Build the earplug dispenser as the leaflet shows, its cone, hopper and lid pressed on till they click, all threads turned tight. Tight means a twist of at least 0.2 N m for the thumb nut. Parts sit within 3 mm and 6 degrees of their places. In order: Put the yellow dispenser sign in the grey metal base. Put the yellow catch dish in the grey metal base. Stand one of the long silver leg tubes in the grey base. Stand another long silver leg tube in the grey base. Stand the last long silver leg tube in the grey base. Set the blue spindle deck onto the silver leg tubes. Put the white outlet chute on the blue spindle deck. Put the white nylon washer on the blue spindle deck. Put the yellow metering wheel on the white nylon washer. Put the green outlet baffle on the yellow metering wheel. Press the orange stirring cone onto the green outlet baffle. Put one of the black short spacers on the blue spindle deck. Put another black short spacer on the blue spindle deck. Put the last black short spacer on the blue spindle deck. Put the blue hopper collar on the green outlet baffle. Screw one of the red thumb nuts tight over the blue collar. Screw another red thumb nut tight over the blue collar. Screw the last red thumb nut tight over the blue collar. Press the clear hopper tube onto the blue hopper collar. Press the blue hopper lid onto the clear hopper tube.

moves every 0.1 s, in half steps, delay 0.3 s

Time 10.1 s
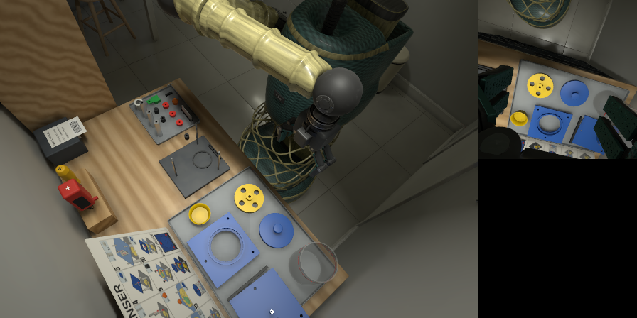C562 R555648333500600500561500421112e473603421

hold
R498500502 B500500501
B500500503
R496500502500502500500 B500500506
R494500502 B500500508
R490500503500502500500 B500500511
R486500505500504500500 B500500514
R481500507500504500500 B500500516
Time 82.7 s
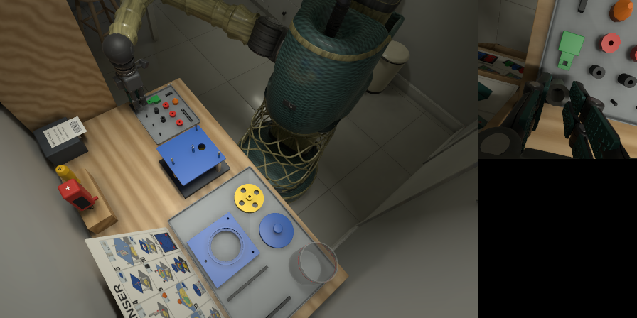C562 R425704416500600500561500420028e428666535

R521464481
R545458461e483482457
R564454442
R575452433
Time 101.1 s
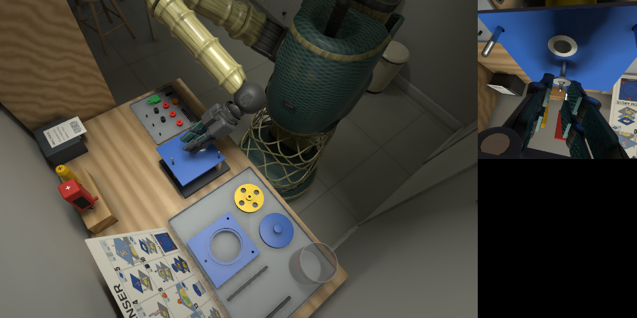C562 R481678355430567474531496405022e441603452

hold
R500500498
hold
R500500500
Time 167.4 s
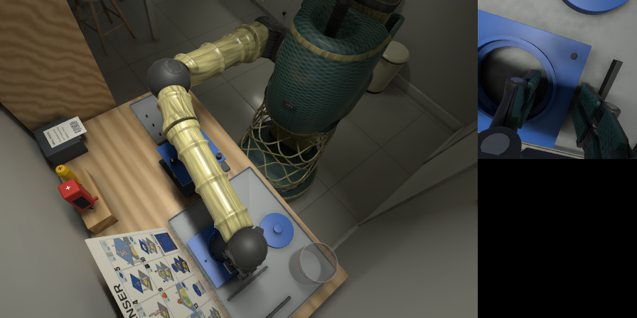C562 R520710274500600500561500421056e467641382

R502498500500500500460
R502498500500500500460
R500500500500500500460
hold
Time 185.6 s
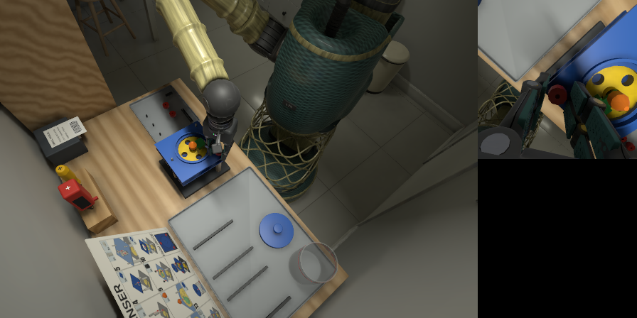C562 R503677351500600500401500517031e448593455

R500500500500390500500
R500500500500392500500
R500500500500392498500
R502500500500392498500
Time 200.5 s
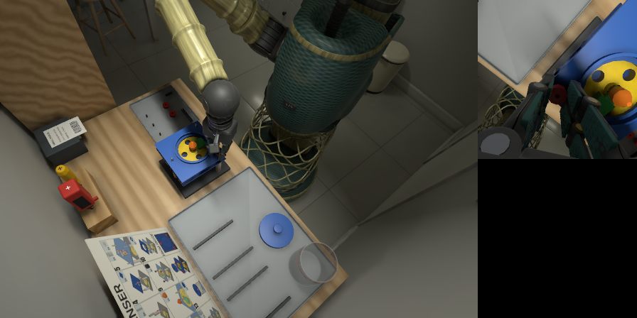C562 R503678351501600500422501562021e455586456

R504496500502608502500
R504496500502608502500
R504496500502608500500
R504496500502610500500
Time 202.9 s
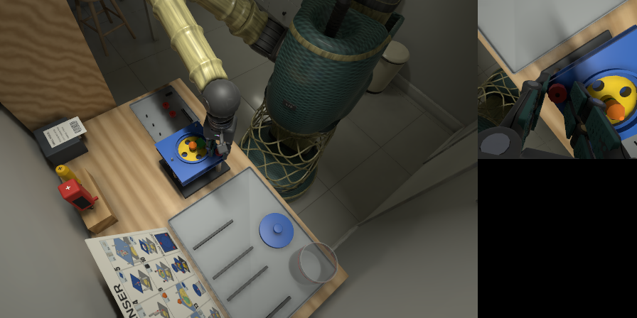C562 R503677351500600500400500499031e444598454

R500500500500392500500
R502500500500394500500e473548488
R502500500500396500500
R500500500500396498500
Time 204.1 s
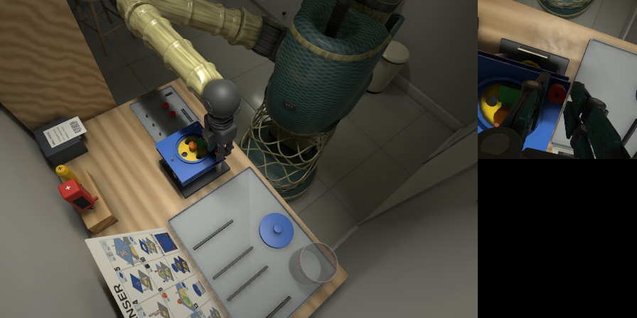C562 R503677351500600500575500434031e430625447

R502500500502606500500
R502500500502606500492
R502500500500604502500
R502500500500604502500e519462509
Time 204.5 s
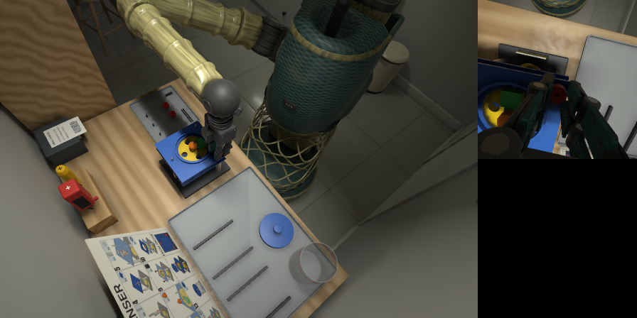C562 R503677351500600500537500407021e432619449

R502500500502604500500
R502500500500606500500
R502500500500608500500
R502500500502610500500
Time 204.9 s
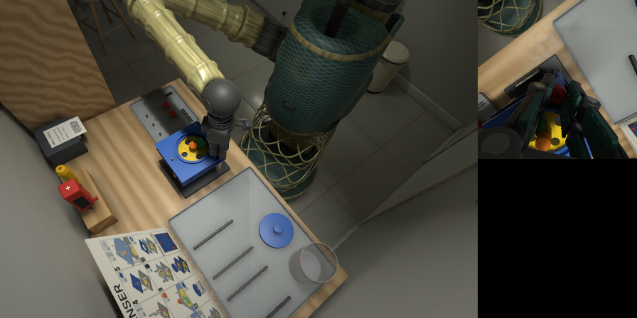C562 R503678351500600500459500409021e437610452

R502500500502610500500
R502500500502608500500e531454508
R502500500502608502504
R502500500502610502500
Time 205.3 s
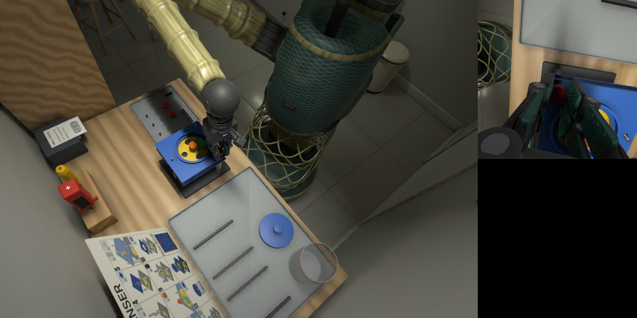C562 R503678351501600500405501468021e443600454

R502500500500610502500
R502500500500610502500
R502498500502610502500
R502498500502608502500
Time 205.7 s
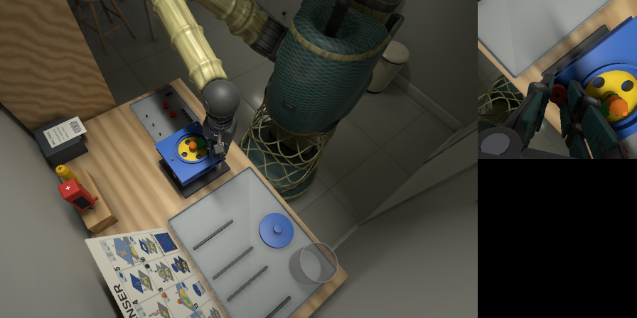C562 R503678351501600500413500549021e452589456

R504498500502608502500
R504498500500610502500e568446501
R504498500500610502500
R502498500502588500500
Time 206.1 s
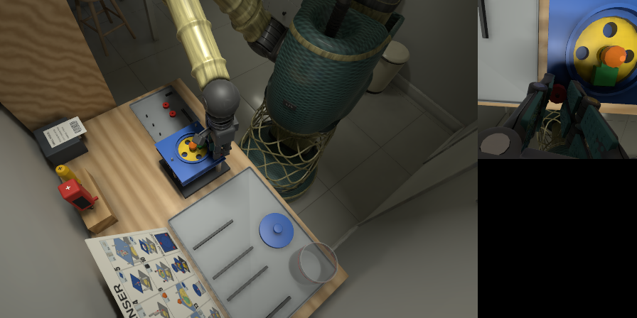C562 R503678351501600500477500597021e465576457

R502498500502558500500
R500500500500494500500
hold
hold
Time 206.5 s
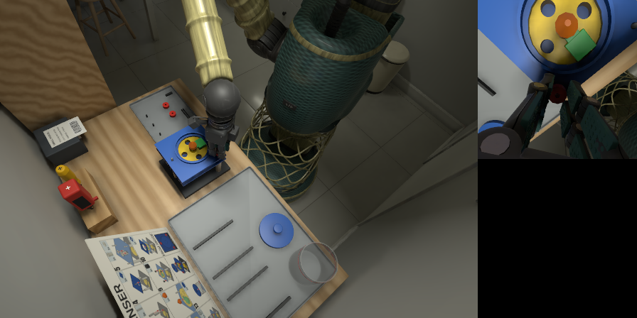C562 R503678351500600500546500589021e477568456

R502500500500498500500
hold
R500500500500498500490
R500500500500502500500e494504500
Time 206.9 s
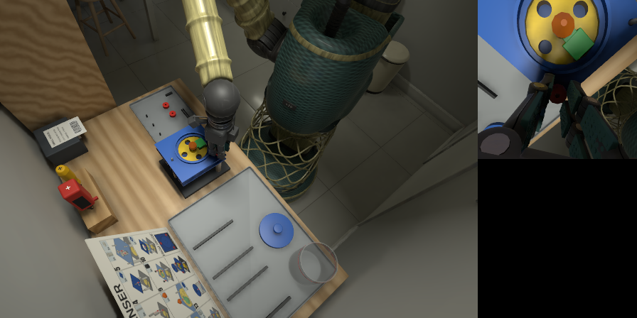C562 R503678351500600500540500592020e475569457

R500500500500506500500e488508499
R500500500500510500500e486510501
R500500500500512500500e486510501
hold
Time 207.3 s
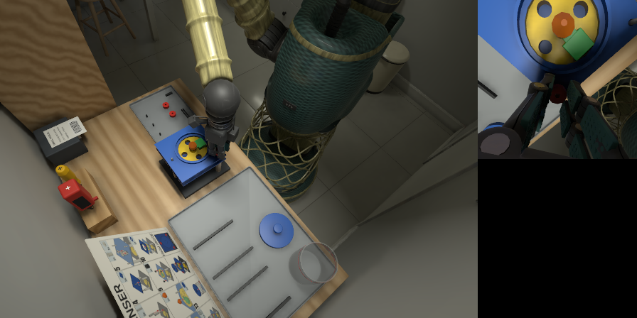C562 R503678351500600500540500591020e473570457

hold
R500500500500504500514
hold
R500500500500502500500
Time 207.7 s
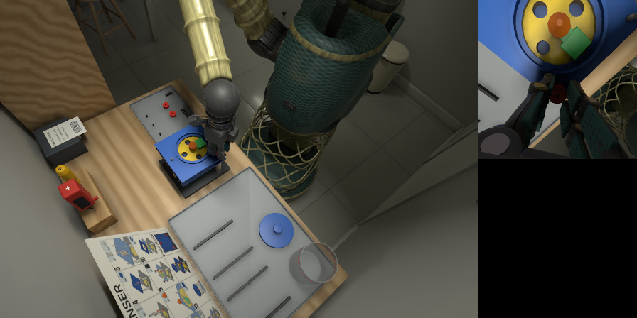C562 R503678351500600500545500590020e471571457

hold
hold
hold
hold
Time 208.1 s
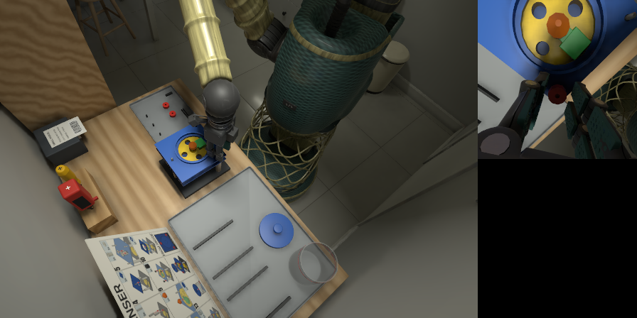C562 R502678351500600500546500589034e472571457

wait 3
R502490500
R500482502500498500500
R493478510500488500500e469520520
R485480519500474500510e440540528
R472482530500458500500e435544542
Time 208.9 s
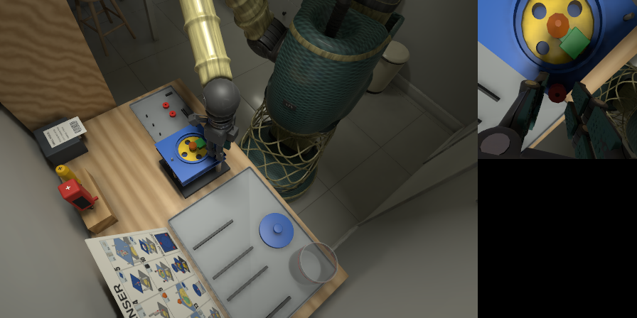C562 R502676351500600500545500589034e472571458

R467484542500444500500e438544550
R462484553500430500500
R454488561500418500500
R447494564502414500500
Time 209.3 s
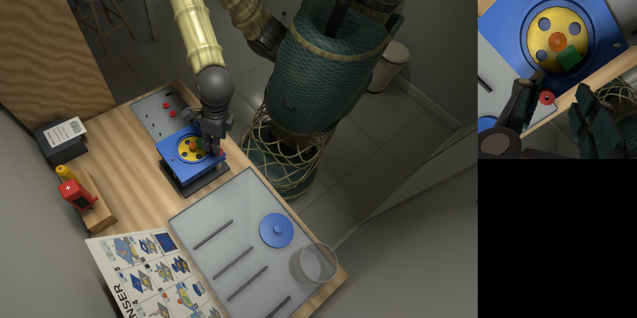C562 R497672358500600500517500599044e459580467

R447498564502412500500
R449504565502412500500
R449512565500412500500
R449524565500412500500e451584569
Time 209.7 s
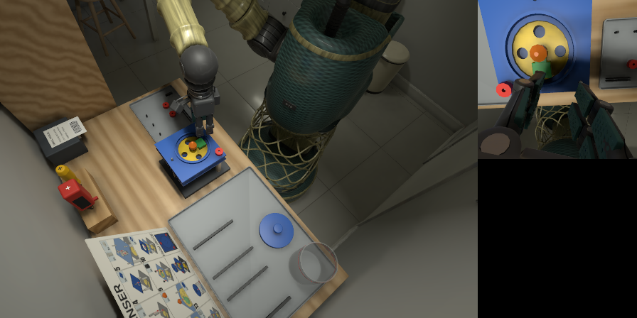C562 R486670372500600500454500589044e444594483

R449534565502412500500e455588567
R449550563502412500500
R451564563500412500500
R451578565500412500500
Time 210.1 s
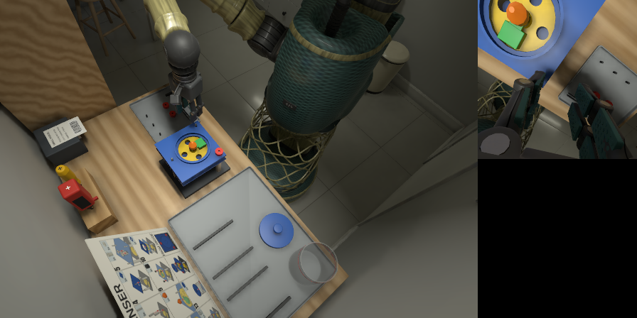C562 R475675386500600500409500541044e434612500

R451584563502414502500
R456582555502424502500
R465574546500436500500
R476556532500452500500
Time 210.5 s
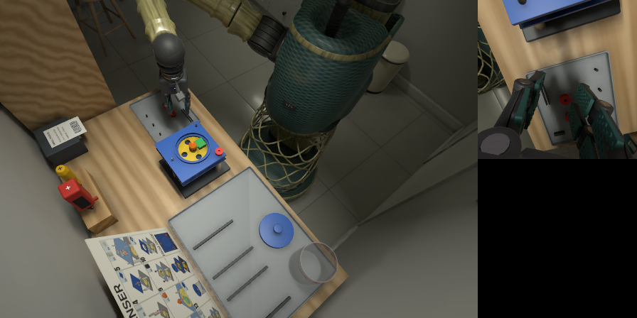C562 R463691400500600500403500475044e428633516

R484538523502468500500
R491518511502484502500
hold
hold
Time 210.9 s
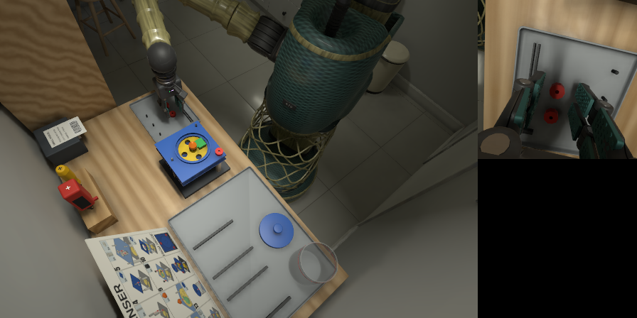C562 R457704409500600500419500441044e427646525

R502498498500500500500
hold
R500500500500500500492
R500508498
R500516498
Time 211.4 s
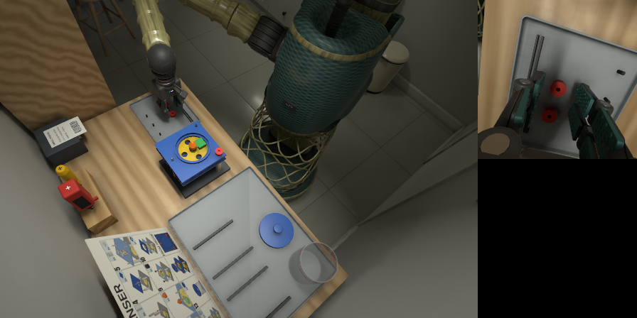C562 R457705409500600500421500439044e427647526

R500520498
R502520500
R502516500
R500512498
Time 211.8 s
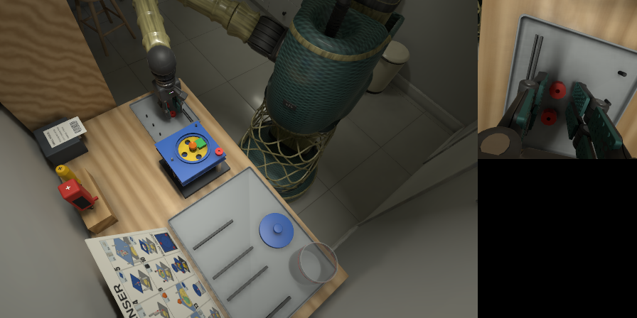C562 R457707409500600500421500439036e427647525

hold
R502500500
R502498500500500500477
hold
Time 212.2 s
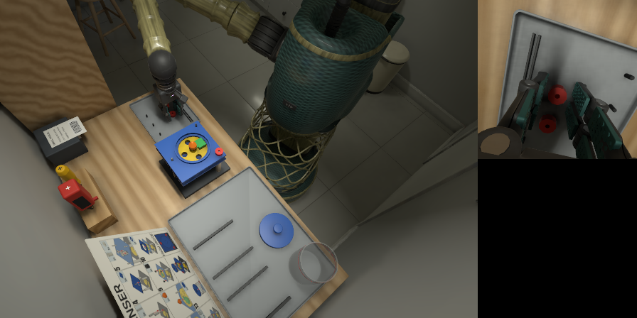C562 R457711409500600500421500439036e427648525

hold
hold
hold
R502500500500500500492
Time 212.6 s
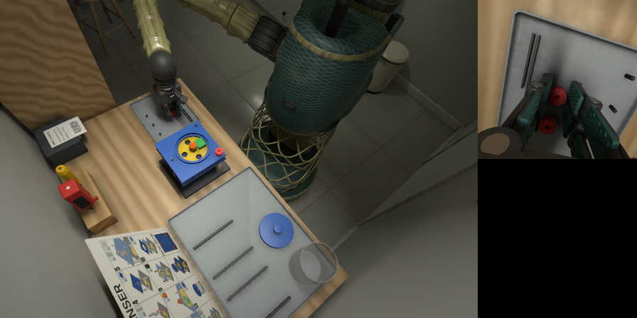C562 R457711409500600500421500439021e427648525

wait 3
R500482500
R500462496500496500500
R506446478500478500500e498476478
R509436457500456500500
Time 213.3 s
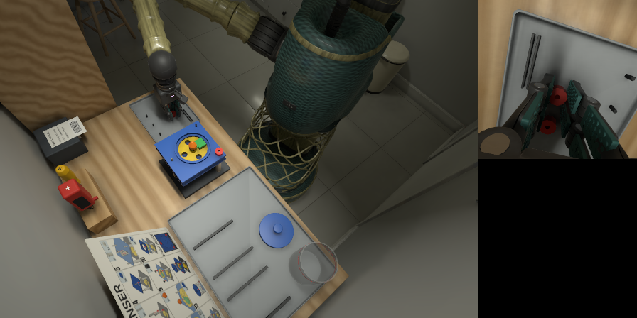C562 R457710409500600500421500439020e427648525

R511430435500436500500
R513426423500422500500
R516428419500416500500
R516430419500414500500
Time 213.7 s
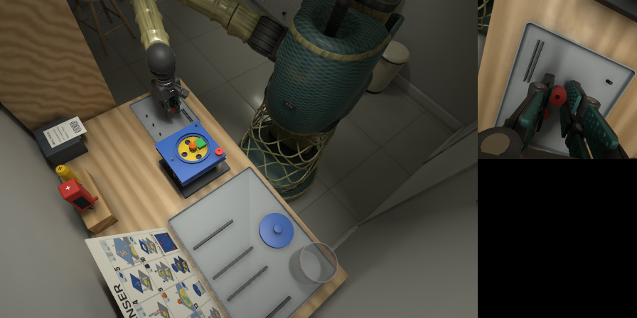C562 R458698402500600500437500422020e426639516

R514436419498414500500
R514446419498416500500e502470418
R516460421500416500500e500482418
R514472419500416500500
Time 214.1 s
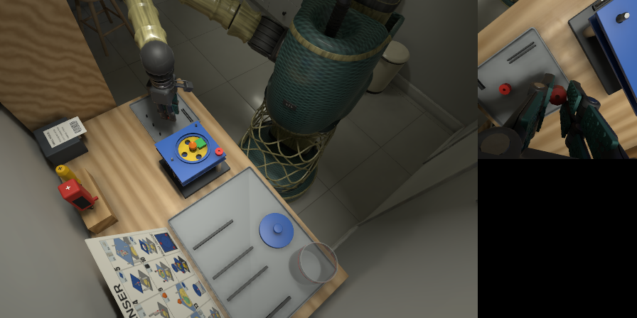C562 R461682384500600500496500400020e427626498

R514482419498416500500
R516490421498414500500
R516498421498414500500
R514502421498418500500
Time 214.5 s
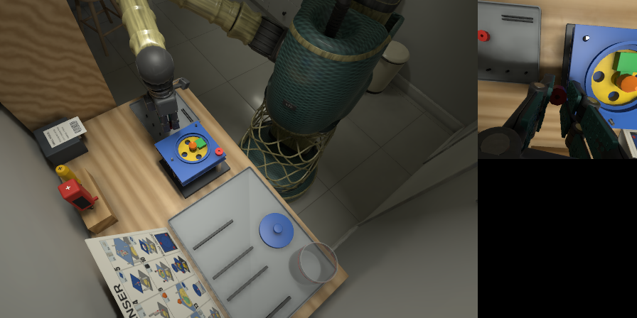C562 R464674366500600501557500418020e427622479

R511504433498430500500
R510506449498444500500
R506506472498468500500
R503506492
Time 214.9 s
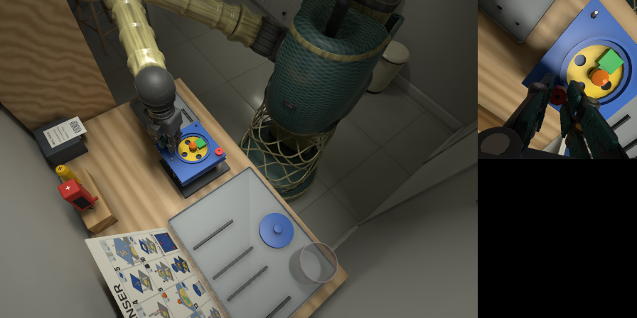C562 R467673349500600500595500468020e428623462

hold
R500500502
hold
hold
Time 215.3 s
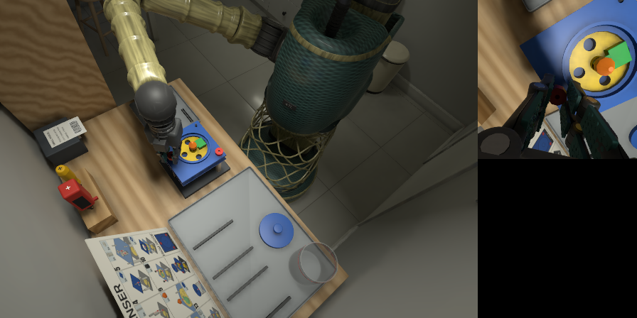C562 R468674344501600499599499487020e428624458

R500500500
R500504500
R500510500
R500508500
hold
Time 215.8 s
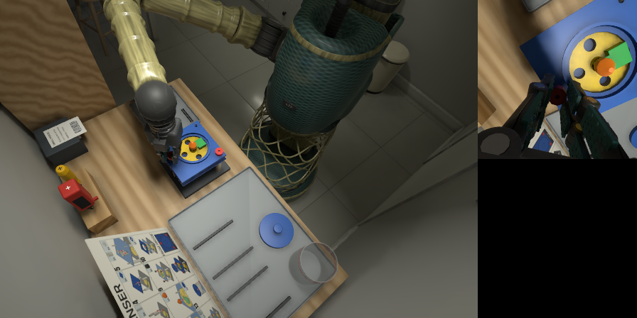C562 R468675344501600499599499487020e428624458

R500502498
R502502498
hold
R502500502
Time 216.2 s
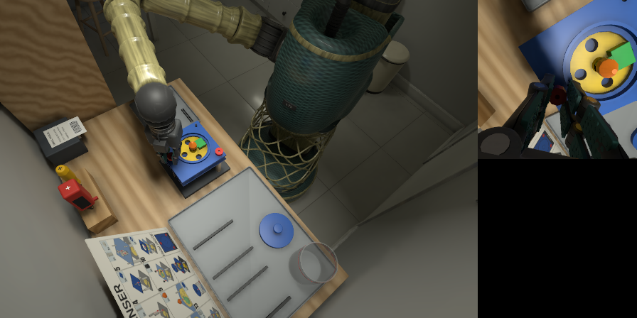C562 R468676344501600499599499487020e428625458

hold
R500500500
R500502500502500500500
hold
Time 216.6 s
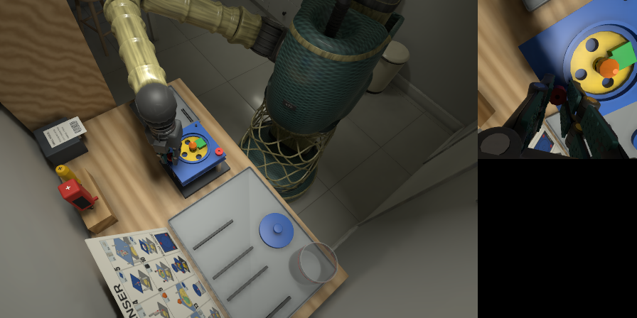C562 R468676344500600499599499487020e428625458

R502504498
R502506498
hold
R502502500
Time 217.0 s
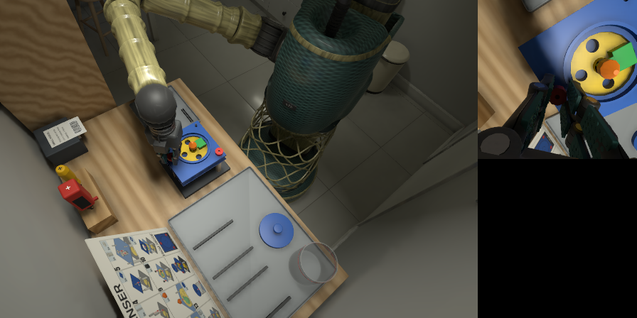C562 R467677344500600500599500487020e428625458

hold
hold
R502500500500544500504
R502500500500588500500
R502500500500604500500
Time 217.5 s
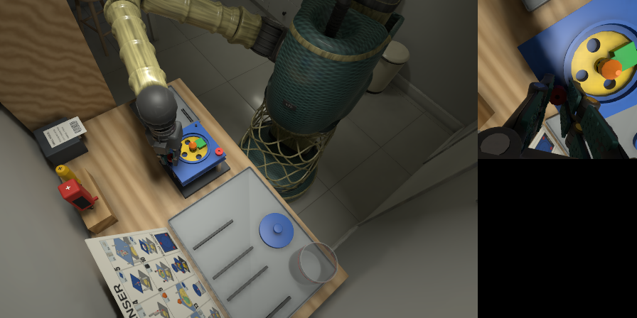C562 R467678344500600500599500487020e428625458

R502500500500604500500
R502500500500604500500e512476503
R502500500500604500500
R502500500500604500500
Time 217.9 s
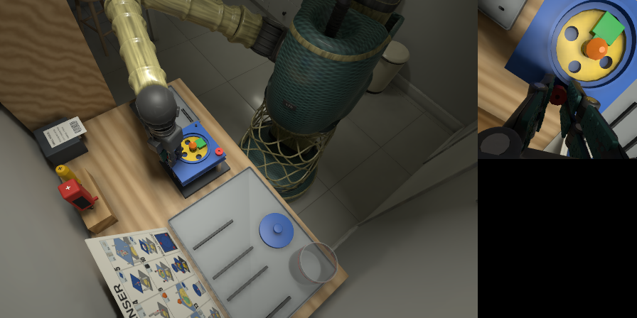C562 R467678344500600500572499431020e430619459

R502500500502604500500
R502500500502604500500
R502500500502604500500
R502500500502604500500
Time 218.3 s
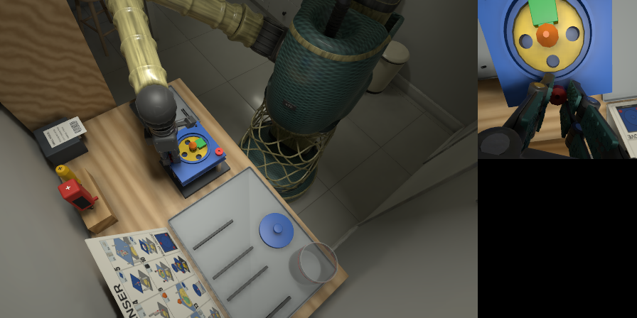C562 R467678344500600499502499400020e434613460

R502500500502604500500
R502500500502606500500
R502500500502608500500
R502500500502608500500
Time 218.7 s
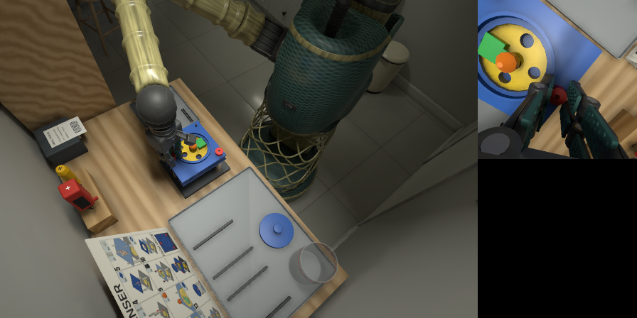C562 R467678344500600499430500429020e438605460

R502500500500608500500
R504500500500608500500
R504500500502610500500
R504500500502610500500
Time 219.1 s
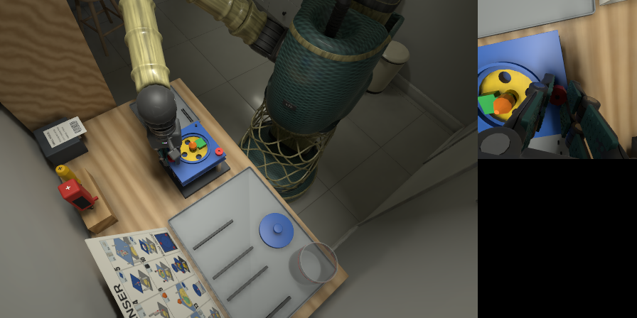C562 R467678344500600499400500503020e445595460

R504500500500610500500
R504500500500608500500
R504500500502608498500
R504500500502610498500
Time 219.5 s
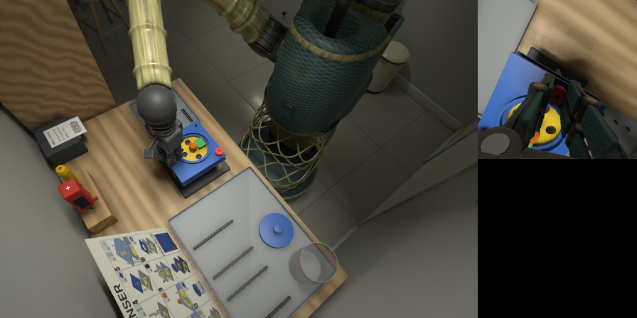C562 R467678344500600499435500576020e455585459

R504500500502610500500
R504500500502608500500
R504500500502608500500
R504500500502610500500e589450466
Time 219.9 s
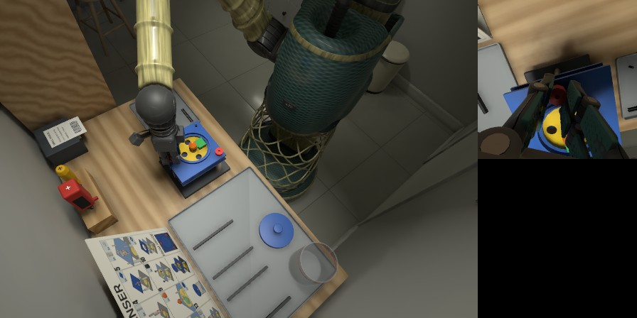C562 R467678344500600499513501599020e468574456

R504500498502610500500
R504500498502566500511
R504500498502480500500
R504500500502414500500
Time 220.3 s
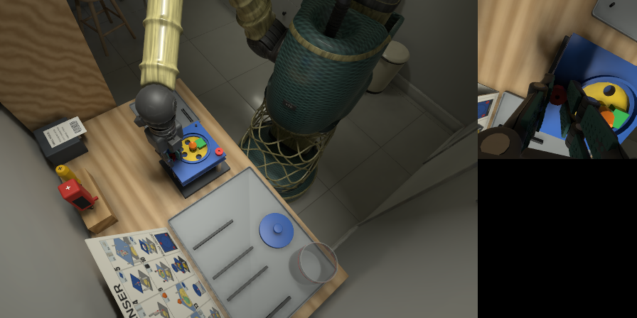C562 R467678344500600499582500557020e486564449

R498500502500392500500
R500500500500390500500
R502498498500392500500
R500500498500392500500
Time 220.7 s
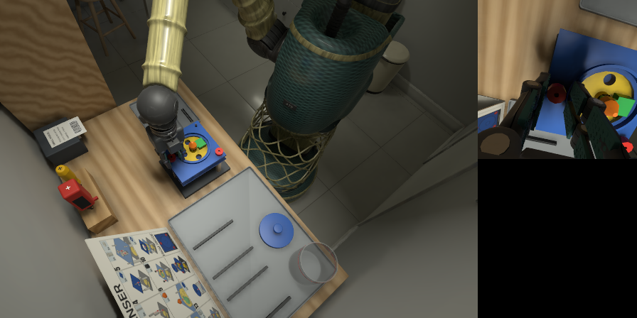C562 R468678344500600500567500574031e476569453

R500502500500390500500
R500500500500390500500e441550514
R502500500500392498500
R502500500500392498500
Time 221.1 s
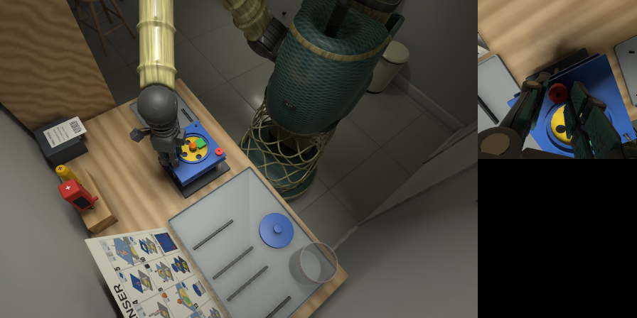C562 R468678344500600500489500599031e460580457

R498502500500392500500
R500500500500392500500
R502500500500390498500
R502500500500390498500
